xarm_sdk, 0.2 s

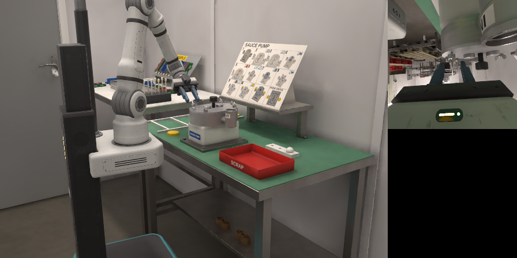R 340 6 196, 1 -86 -51, 100 1 0, 37. Base. Camera -307 -1525 529, 38 89 -27, 92 -40 -2
arm.set_servo_cartesian([340.0, 6.3, 196.3, 179.9, 59.1, 90.3])
arm.set_gripper_position(286)
base.move(0.0, 0.0, 0.0)

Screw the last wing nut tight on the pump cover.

arm.set_servo_cartesian([341.1, 5.7, 219.0, 180.1, 48.1, 88.4])
base.move(0.2, 0.0, 0.0)
